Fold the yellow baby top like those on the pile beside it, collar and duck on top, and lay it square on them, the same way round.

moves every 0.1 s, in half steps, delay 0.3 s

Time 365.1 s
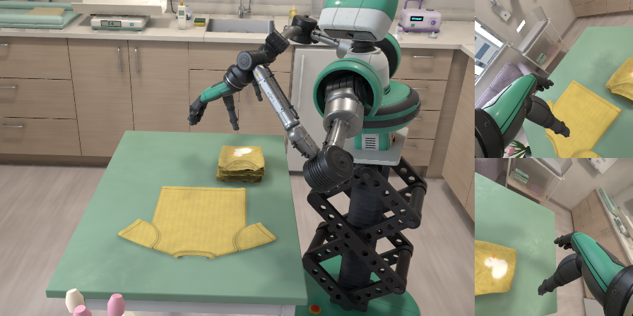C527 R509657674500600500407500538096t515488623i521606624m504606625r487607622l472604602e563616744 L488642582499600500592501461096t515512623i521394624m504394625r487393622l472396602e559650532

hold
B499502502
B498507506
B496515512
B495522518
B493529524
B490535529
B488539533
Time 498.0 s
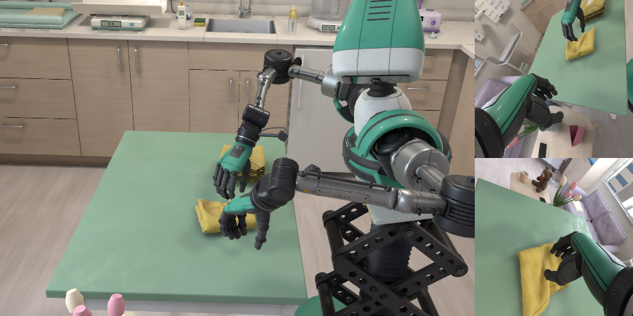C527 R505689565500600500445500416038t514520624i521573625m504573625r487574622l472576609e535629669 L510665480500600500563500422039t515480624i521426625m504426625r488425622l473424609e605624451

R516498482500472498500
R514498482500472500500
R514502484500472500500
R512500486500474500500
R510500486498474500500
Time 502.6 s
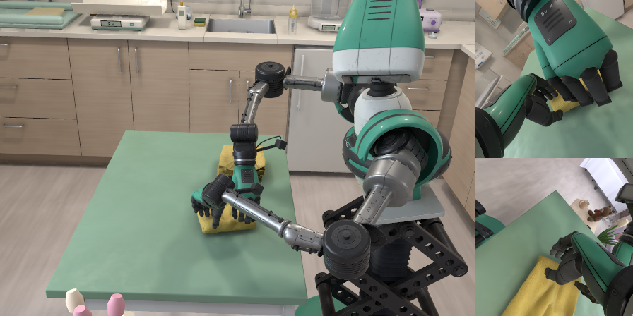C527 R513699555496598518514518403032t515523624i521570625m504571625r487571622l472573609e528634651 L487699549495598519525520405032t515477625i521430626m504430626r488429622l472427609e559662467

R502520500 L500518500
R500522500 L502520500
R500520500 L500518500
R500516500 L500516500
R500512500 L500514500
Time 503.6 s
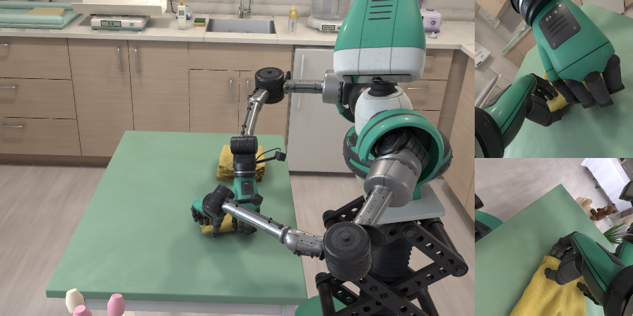C527 R514708555496598518514518403032t515523624i521570625m504571625r487571622l472573609e528639650 L487707549495598519525520405031t515476624i521430626m504430626r488429622l472427609e560664467

Rt500500501
R498502502
Lt500502501i500500501
R498502500 Lm500500501
Rt499500500
Rt499499500 Lt499502501
hold
Rt500501499i500499500m500498500r500498500l500498500 Lt499500500i500502500m500502500r500502500l500502500
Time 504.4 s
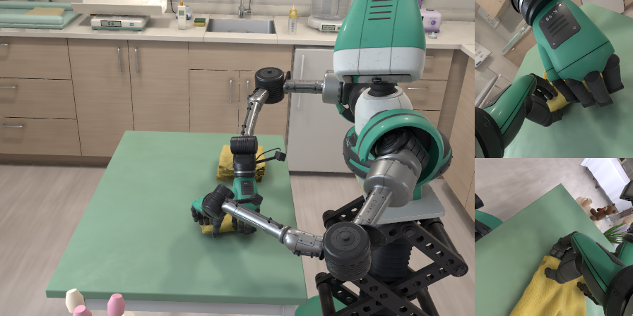C527 R514708555496598518514518403032t515524625i521570625m504571625r487571622l472573609e528639650 L487707549495598519525520405032t515476624i521429625m504429625r488429622l472427609e560664468

R496502501504500501500 L500510500508500503500t500496499i500503499r500506500l500507500
R496502503506500503500t500503500i500497500m500498500r500497500l500498500 L500508500517500504500t501490498i500505499m500503499r500506500
R496502503506500501500t501505500r500495500l500495500 L500508502517500504500t501482495i500509498m500504498
R498502502506500501500t502517496i500492498m500496499l500495500 L499506504512500502500t502475492i499514497m500507498
R499502504506500501500t503528490i500486496m500492498r500495500l500495500 L498504502508500503500t502478491i499514496m500507498r500502500l500502500
R500500502506500501500t503527489i500485495m500491497l500496500 L500504502508500503500t502484493i499513496m500506499r500503500l500503500
R500500502506500503500t502519492m500493498r500497500l500496500 L500504500508500503500i500513496m500506499r500504500l500503500
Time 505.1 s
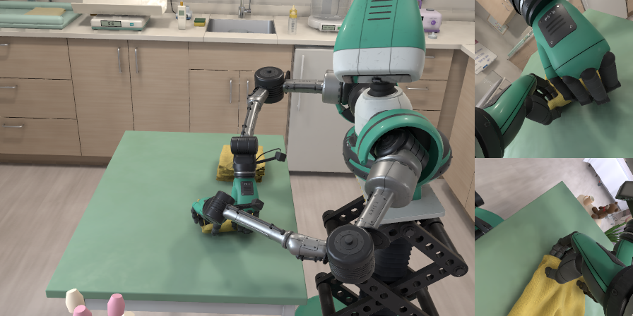C527 R513708556495598521513522403026t515526624i521567625m504568625r487567622l472570609e528638649 L487707549493596527525528407018t516466622i521434625m504432624r488435622l472433609e562665467

R498502502506500503500i499489497m500495499r500497500 L500504500508500501500l500502500
R498502502508500503500t502516493i499488497m500495499r500497500l500498500e498486486 L500504502510500503500t501485494i500514496m501507499r500502500l500502500
R498502502510500503500t502517492i499487496m500494498r500497500l500498500 L501504504512502502500i499515495m501507498r500502500l500502500
R500500502510500503500t502518492i499486495m500494498r500497500l500497500 L501504504514502502500t501484493r500502500l500502500
R498502502512500502500t502519491i499486495m500494498r500497500 L501506504517500504500t501483492i499517494m500508497r500503500l500503500
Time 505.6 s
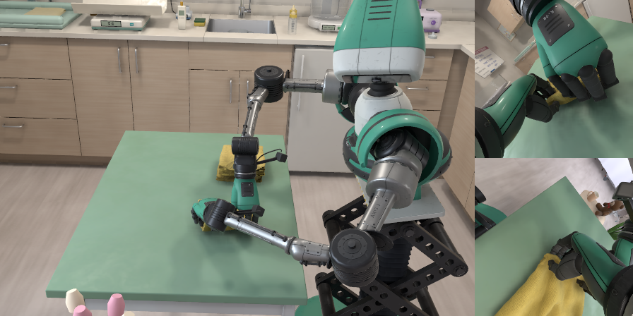C527 R513708557493596527513528405004t516543620i521561624m504561624r487562622l472563609e527636646 L487707550491593535524536410004t517456620i521437624m504437624r488439622l472437609e564667467

R498502502515500504500l501498500 L498506502517500504500r500502500
R500502500515500504500t502520491m501494498 L500506502515500504500
R500502500510500503500i499485495l500499500 L500506502510500503500
Rr500499500l500499500
Rt502521490i500484495m500493498r500498500l500499500
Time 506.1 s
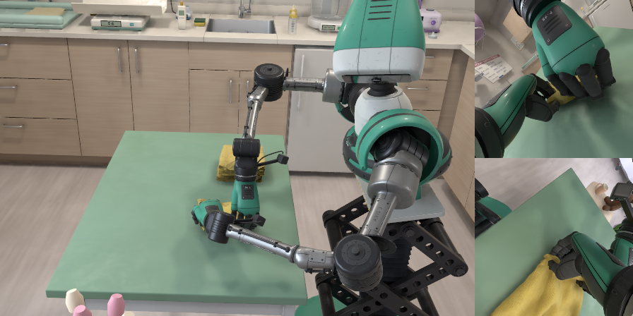C527 R512708558491592538512538408003t516542621i521560624m504559624r487557622l472560609e527633641 L486707551488587547522549415003t517456620i520437625m504439624r488443622l472441609e567671467

Rl500499500
Rt503522490i500484494l500498500
Ri499484494m500493498r500498500
Rt502523489
Rm501492497l500499500
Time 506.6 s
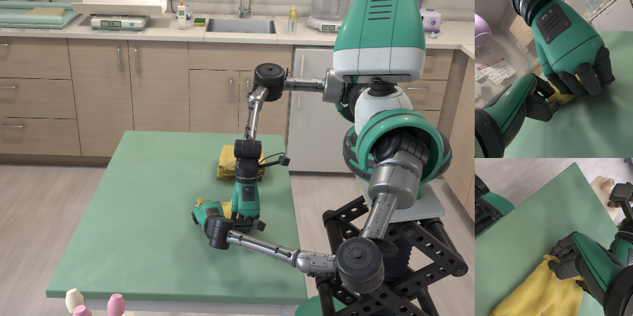C527 R512708558490590542512543410002t516541622i522559625m504558624r487556622l472557609e527632639 L486707552487585551521553418003t517456620i520437625m504439624r488443622l472441609e568673468

Rt502524489i498483494r500498499l500499500
hold
R500502500l500499500
Rt503525488i500482493m500492497l500499500
Rl500499500
R500498502r500498500 L500498502498500498500
R499488504496502499500t502526488l500499500 L501490504496500499500
R499478506 L499482506494502499500
R499472506494502499500m500491496 L497474508494504499500t501483492
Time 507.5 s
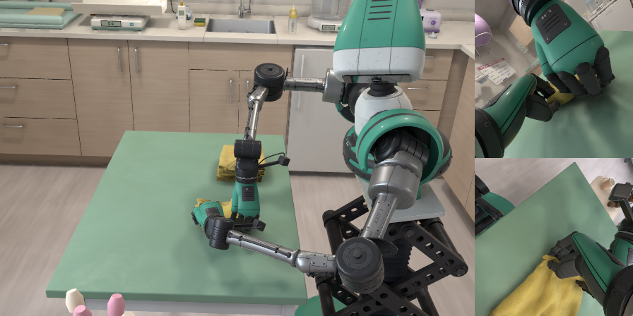C527 R512708558490590542512543410002t517541623i523559626m504557625r487553622l472554609e527632639 L487707552488585551522552418003t517456620i520437625m504439624r488443622l472441609e568672468

R499470506494504499500t502526487 L497468508494504499500
R501468508494504499500i497481492l500499500 L499466510492504499500r500501500e483478494
R501464508494504499500e503480522 L499464510492504499500
R501462508494504499500 L499462510492504499500
R499462508494504499500 L500460512490504499500
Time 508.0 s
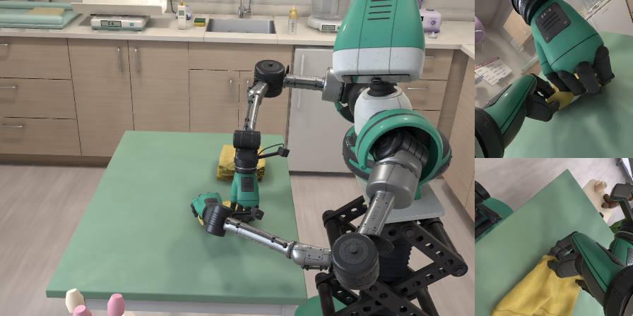C527 R512701559492592537509538408001t517542623i522559626m504557625r487552622l472554609e527630644 L486701554490588546520547414003t517456620i520437625m504439624r488443622l472441609e564669467

R501460508492504499500 L500460512490504499500t501482492i500518494
R503458510492506499500 L500458514490504499500
R503458510492506499500 L502458514490504499500m501508498l500501500
R503456510492506499500 L502456514490506499500t501481491r500501500
R503456510492504497500 L502456512490506497500i499519494m500509497l500502500
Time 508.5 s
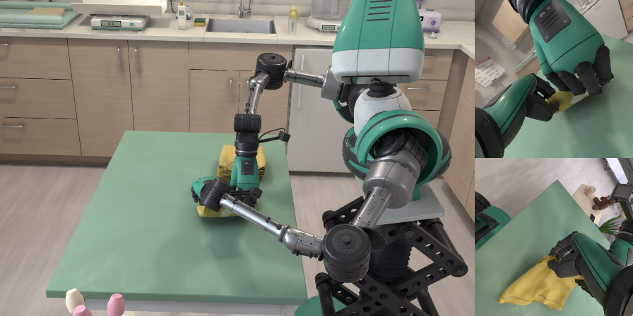C527 R513690561494595531506531405001t516542623i521559626m504557625r487552622l472553609e529626651 L486690556492592538517539409003t517456621i521437625m504439624r488444622l472441609e559664468

R503456508492504497500e509484525 L502456512488504498500t501480490i499519493r500501500
R505458507492506499500 L504458514488504498500r500501500
R507458507490506499500 L506456513488506500500t501479490i500519493r500501500l500501500
R507458507490506497500 L506456511488506500500r500501500e475472511
R507458507492506497500 L506458511488506498500m501508497
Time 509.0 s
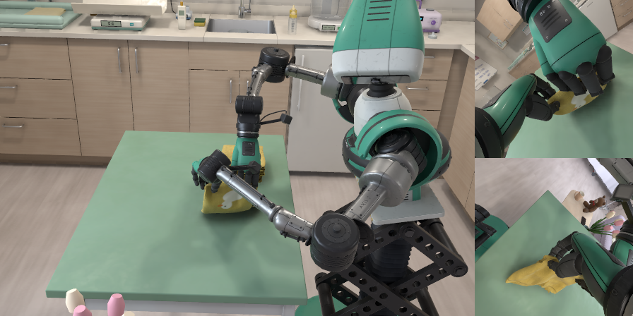C527 R514679563496597524501524403001t516542623i521559626m504557625r487552622l472553609e531622657 L487679560495596529513529405002t517457621i520438626m503441625r488445622l472443609e552659471

R507460505492506499500 L505460509490506497500r500501500
R507462505492504499500 L505462509490504497500t501478489m501509496
R507462505490504499500 L505462507490504499500i499520493l501501500
R508464503490506497500 L507462507490506499500
R510466501492506497500 L509464507490506499500
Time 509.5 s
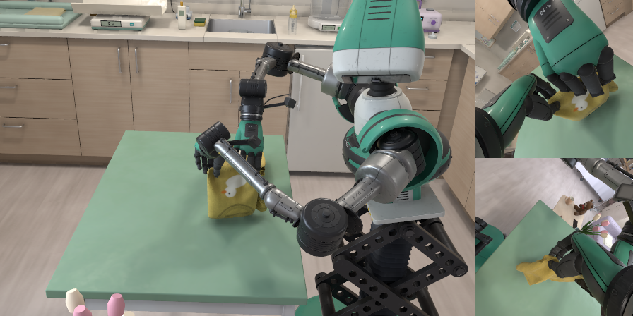C527 R516668564498599515497515401001t516542623i521559626m504557625r487552622l472553609e534620663 L489668562497598519508519402002t518457622i521438626m504441625r488446622l472444609e546653475

R508468501492504499500 L507466507490504499500t501477489r500501500
R508468501492504499500e510486513 L507470505490504497500i500520492
R508470501494504499500 L506472503490504497500m500509496
R508474499494504499500 L508472503490504499500l500501500
R508478497494504499500 L506476501492502499500
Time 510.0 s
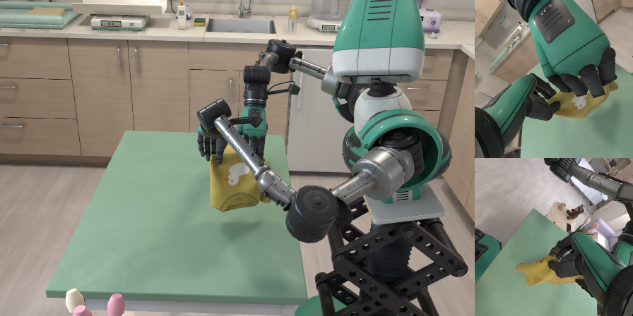C527 R518659564499600507492507401001t516542623i521559626m504557625r487552622l472553609e536619667 L491659563499600509504509401002t518457622i521439626m504441625r488447622l473445609e541647479

R506478497494504499500 L506478501494504499500t500476488
R506480497494504499500 L506480499494504499500
R506482497 L506482499494502499500
R506486499498502500500 L504488501
R504494499498500500500 L502494502498502500500
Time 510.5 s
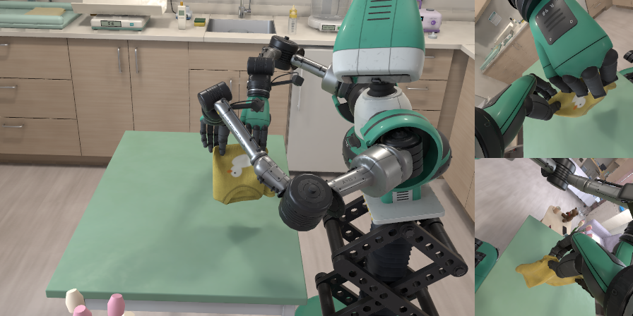C527 R519654564500600502489502401001t515542623i521559626m504558625r487552622l472553609e538617668 L492654563500600503501503400002t519458622i522439626m503442625r488447622l473446609e538643481

hold
R500500500 L500500500500500500500
hold
hold
hold
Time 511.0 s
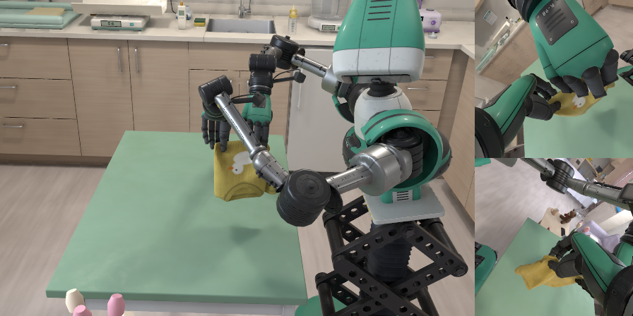C527 R520652563500600500488500401001t515542623i521559626m504558625r487552622l472553609e538617669 L493652563500600500500500400002t519458622i522439626m503442625r488447622l473446609e537642483

R504498499
hold
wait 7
R498502518 L498502516
R495506537502500500500 L495504537502500500500
R493508551504500499500 L493508553504500501500e481498527
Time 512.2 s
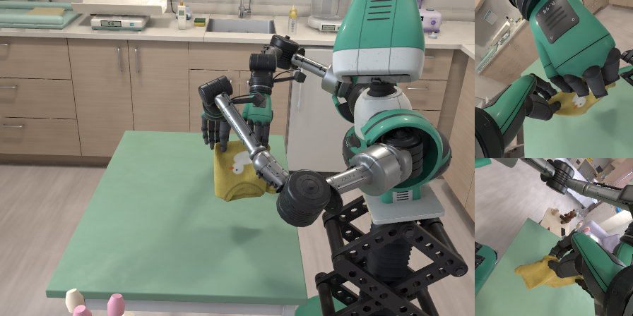C527 R520652563500600500488500401001t515542623i521559626m504558625r487552622l472553609e538617669 L493652563500600500500500400002t519458622i522439626m503442625r488447622l473446609e537642483

R492510558504500499500 L492510560504500501500e482498529
R490512562506500499500 L490512560504500501500
R488514562506500501500e528510539 L488512560506500501500
R488518560506500501500e530506538 L490518560506500499500
R490520556506500499500 L490520556506500501500
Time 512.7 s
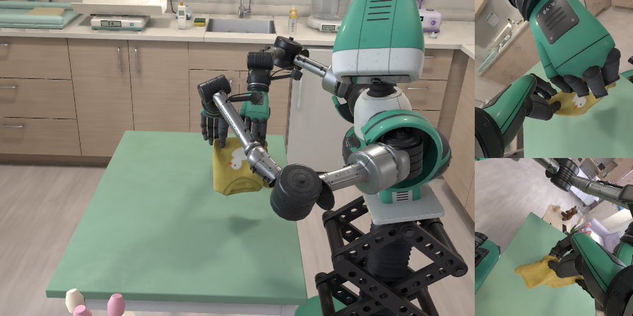C527 R519654577501600503488503401001t515542623i521559626m504558625r487552622l472553609e543620678 L491654577500600503500503400002t519458622i522439626m503442625r488447622l473446609e533642490

R488524548506500499500 L489524550506500501500
R490524542508500501500 L490524542506500501500i498520492
R492526533 L492528531506500501500
R495528523506500499500 L495526523506500501500
R496528513506500499500 L496526515506500501500
